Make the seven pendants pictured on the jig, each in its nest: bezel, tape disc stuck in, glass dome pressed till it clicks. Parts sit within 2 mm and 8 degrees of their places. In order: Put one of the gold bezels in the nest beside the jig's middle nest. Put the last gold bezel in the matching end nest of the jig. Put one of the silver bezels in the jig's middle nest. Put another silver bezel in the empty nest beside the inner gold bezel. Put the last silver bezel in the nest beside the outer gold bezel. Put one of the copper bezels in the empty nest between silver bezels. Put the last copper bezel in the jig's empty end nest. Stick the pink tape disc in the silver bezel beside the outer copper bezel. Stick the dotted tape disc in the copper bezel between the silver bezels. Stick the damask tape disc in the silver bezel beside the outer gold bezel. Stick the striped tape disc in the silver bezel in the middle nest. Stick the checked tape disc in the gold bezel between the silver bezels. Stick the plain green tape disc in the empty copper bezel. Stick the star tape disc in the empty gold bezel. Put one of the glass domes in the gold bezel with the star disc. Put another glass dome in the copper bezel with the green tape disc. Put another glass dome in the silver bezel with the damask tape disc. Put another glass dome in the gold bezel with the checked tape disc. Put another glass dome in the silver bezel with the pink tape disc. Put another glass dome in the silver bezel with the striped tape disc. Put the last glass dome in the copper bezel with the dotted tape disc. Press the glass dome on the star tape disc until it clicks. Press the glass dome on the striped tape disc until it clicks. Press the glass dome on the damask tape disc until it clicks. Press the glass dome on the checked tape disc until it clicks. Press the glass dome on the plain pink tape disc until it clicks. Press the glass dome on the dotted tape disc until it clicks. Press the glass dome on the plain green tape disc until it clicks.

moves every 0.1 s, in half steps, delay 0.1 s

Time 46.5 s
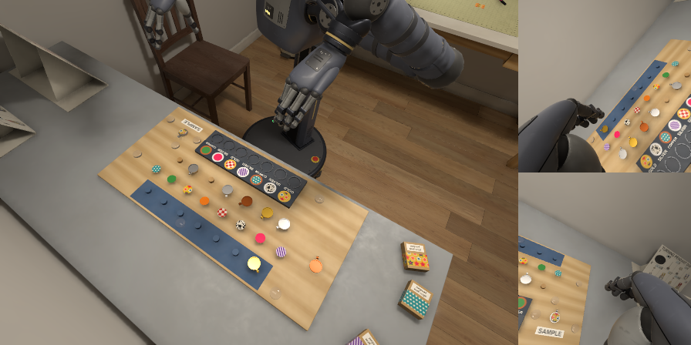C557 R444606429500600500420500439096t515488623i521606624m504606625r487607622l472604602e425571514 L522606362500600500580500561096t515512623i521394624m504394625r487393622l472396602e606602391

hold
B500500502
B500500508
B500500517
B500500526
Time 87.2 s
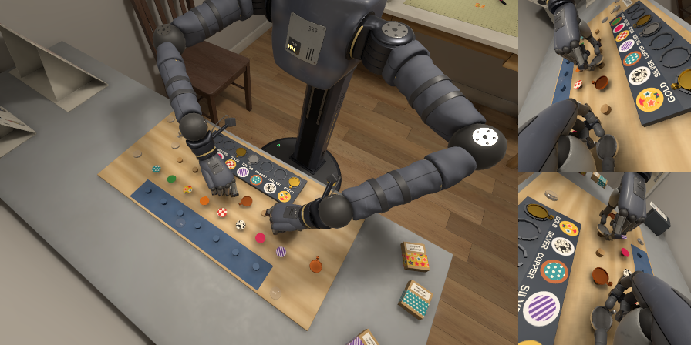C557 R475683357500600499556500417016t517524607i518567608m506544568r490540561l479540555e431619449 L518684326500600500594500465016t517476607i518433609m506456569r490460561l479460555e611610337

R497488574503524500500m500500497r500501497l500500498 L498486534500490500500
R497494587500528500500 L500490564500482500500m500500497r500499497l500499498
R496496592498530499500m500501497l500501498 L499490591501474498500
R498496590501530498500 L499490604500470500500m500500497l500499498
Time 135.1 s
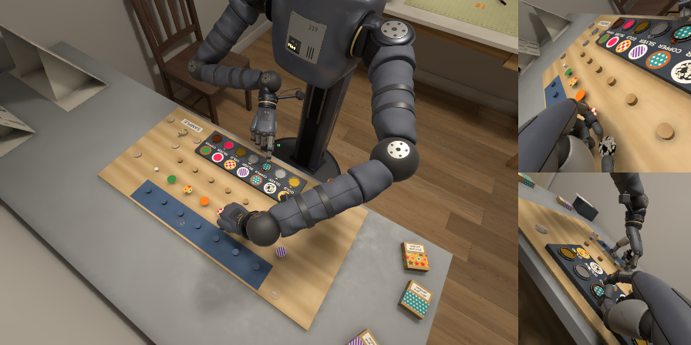C557 R507683392494594466485466407000t533578594i528610621m505541564r490537558l478537555e446664474 L486687326500600500570500429017t517476606i517430607m506457574r490460566l479461560e570618335

hold
Li500501500
Lt500495500i500505500
hold
Li500505500
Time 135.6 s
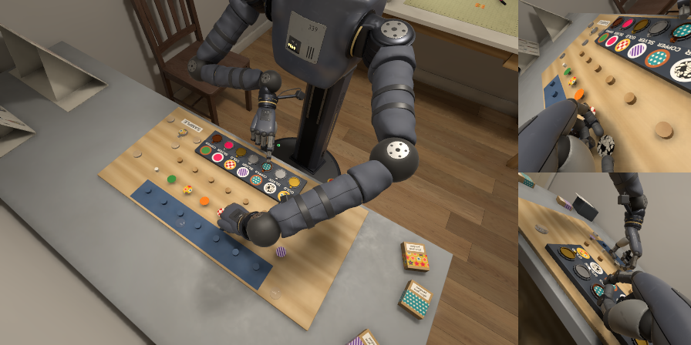C557 R507683392494594466485466407000t533578594i528610621m505541564r490537558l478537555e446664474 L486687326500600500570500429014t517474606i517433608m506457574r490460566l479461560e571618335

Li500503500
Lt500502500i500501500m500500499r500500499l500500499
Li500501499m500500498r500500498l500500498
R501498498 Lt500499499i500502499m500500497r500500497
R503498500 Lt500499500l500499498
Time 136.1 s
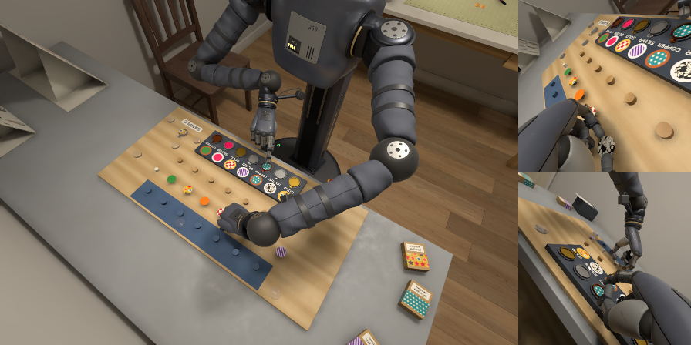C557 R507683392494594466485466407000t533578594i528610621m505541564r490537558l478537555e446664474 L486687326500600500570500429013t517474606i518435607m506457573r490460565l479461559e571618335

R507496501 L500496500r500499498
R512494502 L500490500
R514492501 L500482500t500499500i500502500m500500499l501500499
R516492500 L500478500
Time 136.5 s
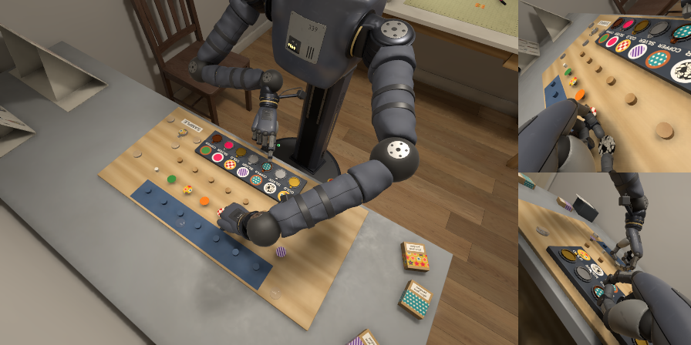C557 R508682392494594466485466407000t533578594i528610621m505541564r490537558l478537555e447665472 L486686326500600500570500429011t517473606i518436607m506457571r490459563l478460557e571617335

R516492500 L505480509500496500500
R516494500 L514486521500492500500
R516496500 L530490539500484500500
R517496501 L547492560500474500500e586472494
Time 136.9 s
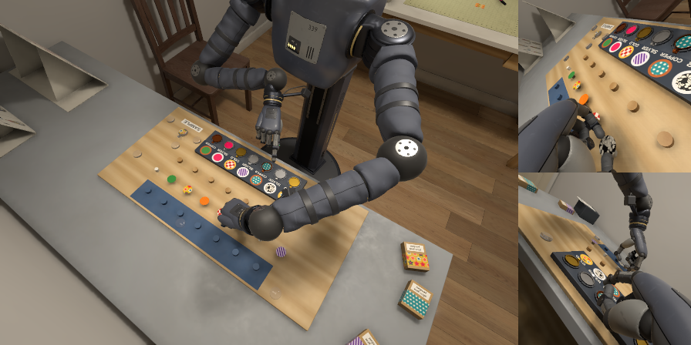C557 R512681392494594466485466407000t533578594i528610621m505541564r490537558l478537555e450666469 L488682329500600500573500432011t517472607i518436608m506457570r490459563l479460556e578615333

R517496501 L557494579500466500500e598466499
R516496502 L563494588500464500500e596466505
R514496501 L565498592500464500500e587470510
R513496500 L565502592503464500500e574472513
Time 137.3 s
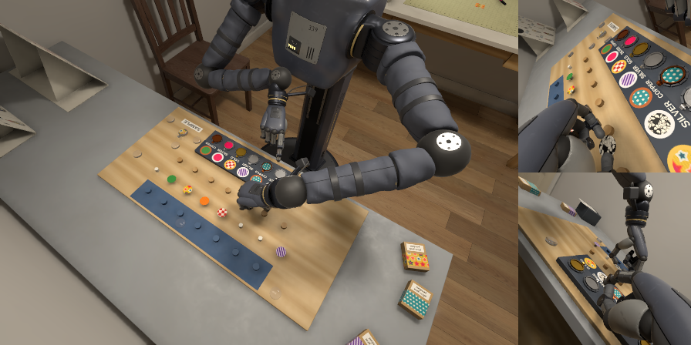C557 R515680392494594466485466407000t533578594i528610621m505541564r490537558l478537555e453668466 L501681345500600499588500452011t517472607i518436608m506457570r490459563l479460556e598608334

R511500499 L562504590503464500500e563484517
R507506501 L557504586503466500500
R504508501 L545504569503472500500
R500508500 L531506545501482498500
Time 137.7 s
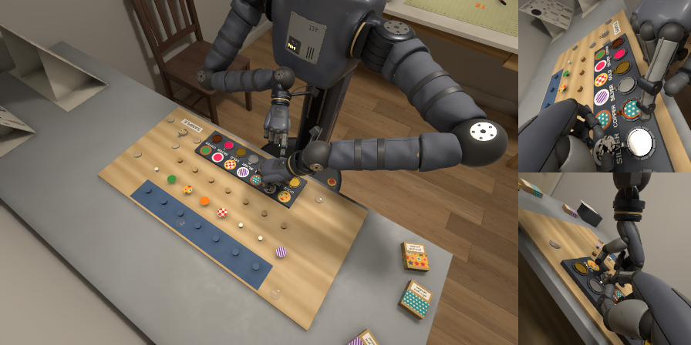C557 R517681392494594466485466407000t533578594i528610621m505541564r490537558l478537555e454669466 L514682364499600500597501476011t517472607i518436608m506457570r490459563l479460556e610607337

R500506500 L515510522500490500500
L504510508500496500500
L502508501
hold
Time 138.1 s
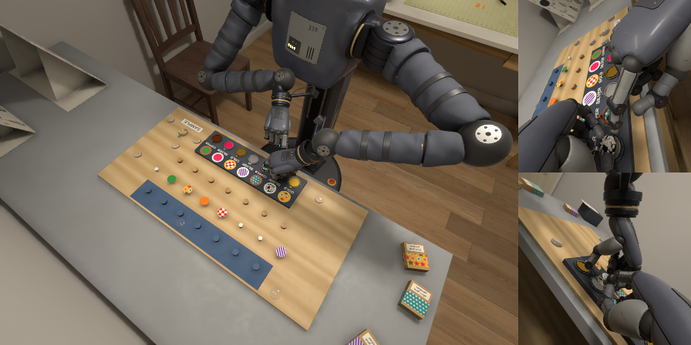C557 R517682392494594466485466407000t533578594i528610621m505541564r490537558l478537555e454669466 L517684368499600500598501482011t517472607i518436608m506457570r490459563l479460556e612609338

hold
R498500499 L498500499t500499499
R497504488 Li500501499
R493508477e495490491 L496500499t500502500i500497499m500500502r500501502l500500502
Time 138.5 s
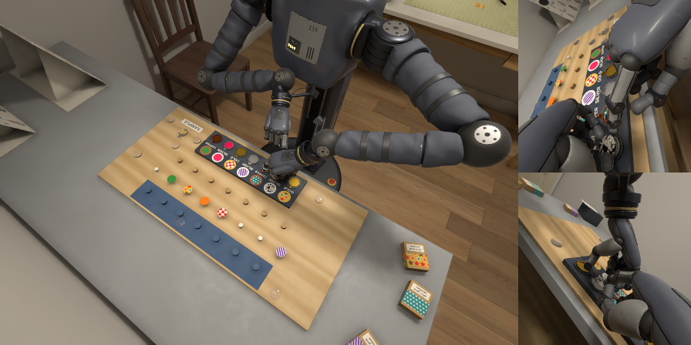C557 R517682391494594466485466407000t533578594i528610621m505541564r490537558l478537555e454669466 L517684368500600500598500482011t517472607i518436608m506457570r490459563l479460556e612609338

R492512471 L494500501t500505500i499493500m500500504r500500502
R492514471 L492500501t500506500i499492500
R495512481 L492500501r500500502l500500501
R496508489 L494500501t500503500i500498500
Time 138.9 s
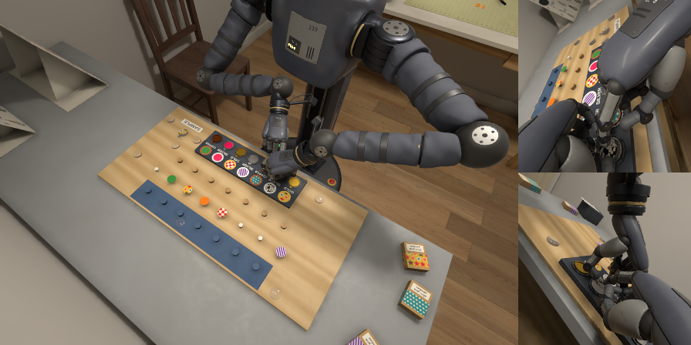C557 R515685385494594466485466407000t533578594i528610621m505541564r490537558l478537555e454667464 L515684368500600500598500482020t517478606i517429608m506457574r490459565l479460558e610609337

R499508494 L497500500l500501501
R498510499 Lt499501500
R502510501
R502508501
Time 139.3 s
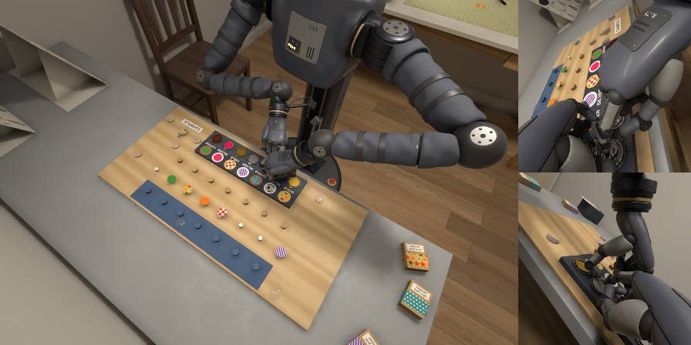C557 R515687384494594466485466407000t533578594i528610621m505541564r490537558l478537555e454668465 L515684368500600500598500482022t516479606i517428608m506457574r491460566l479461559e609609337

R500504500 Lt500499500
hold
hold
hold
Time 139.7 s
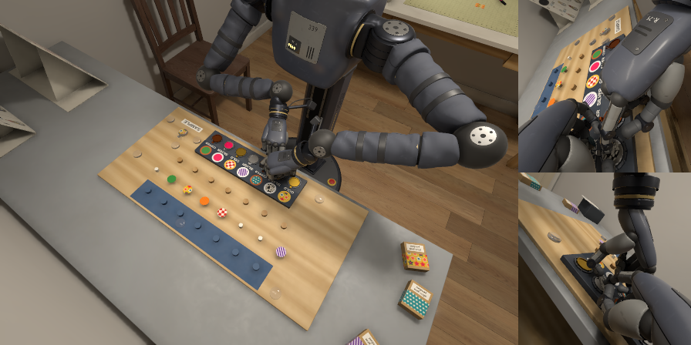C557 R515687384494594466485466407000t533578594i528610621m505541564r490537558l478537555e454668465 L515684368500600500598500482021t516479607i517428608m506457574r491460566l479461559e610609337

R496500502 L497500500t501499500
R493500502 L494498501
R493500502 L493498502
R494500501 Lt500499500
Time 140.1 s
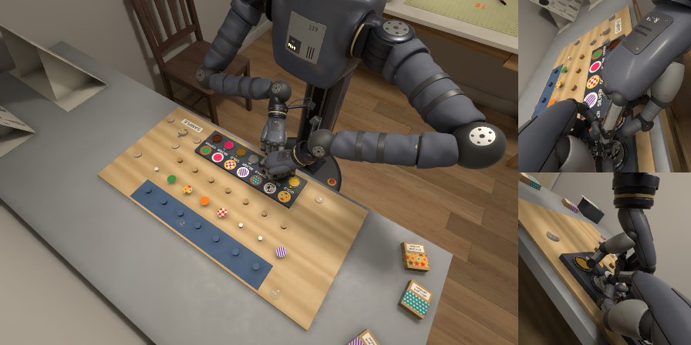C557 R514687385494594466485466407000t533578594i528610621m505541564r490537558l478537555e453668466 L514684368500600500598500482021t517479607i517428608m506457574r491460566l479461559e609609337

L499504502
R500502500 L500506500
R503504500 L500506500t500498499
R502504501 L500506500
